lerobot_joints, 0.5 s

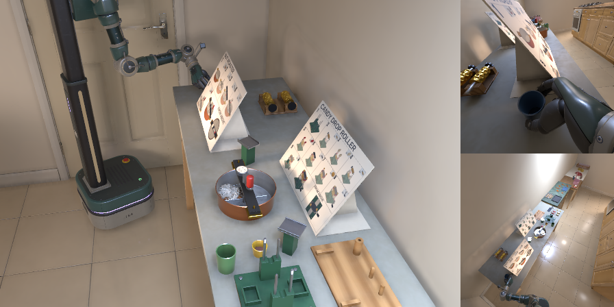R joints 4 9 -1 87 -47 -88 146, 471 -396 51, 54 -45 -71, -64 -77 0, 51, tips 16 11 125, 24 78 125, 7 76 125, -10 43 56, -22 42 51. Torso joints 846. Base. Camera -522 -2112 1048, 44 69 -58, 84 -54 0
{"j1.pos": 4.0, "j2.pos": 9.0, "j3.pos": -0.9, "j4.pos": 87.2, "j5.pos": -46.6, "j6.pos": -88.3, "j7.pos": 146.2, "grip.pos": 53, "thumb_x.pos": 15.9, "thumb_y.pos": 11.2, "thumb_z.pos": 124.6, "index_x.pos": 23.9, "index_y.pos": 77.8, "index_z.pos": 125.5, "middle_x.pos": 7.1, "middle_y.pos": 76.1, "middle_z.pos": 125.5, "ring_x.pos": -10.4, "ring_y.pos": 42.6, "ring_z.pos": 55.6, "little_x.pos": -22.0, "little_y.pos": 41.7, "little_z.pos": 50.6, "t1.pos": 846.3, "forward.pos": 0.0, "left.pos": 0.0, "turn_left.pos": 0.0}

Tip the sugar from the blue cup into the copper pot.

{"j1.pos": 3.9, "j2.pos": 9.0, "j3.pos": -0.9, "j4.pos": 87.2, "j5.pos": -46.6, "j6.pos": -88.3, "j7.pos": 146.2, "grip.pos": 69, "thumb_x.pos": 15.1, "thumb_y.pos": 2.0, "thumb_z.pos": 124.6, "index_x.pos": 23.7, "index_y.pos": 88.0, "index_z.pos": 125.4, "middle_x.pos": 7.2, "middle_y.pos": 89.3, "middle_z.pos": 125.5, "ring_x.pos": -10.4, "ring_y.pos": 42.6, "ring_z.pos": 58.6, "little_x.pos": -22.0, "little_y.pos": 40.7, "little_z.pos": 53.6, "t1.pos": 846.3, "forward.pos": 0.0, "left.pos": 0.0, "turn_left.pos": 0.0}
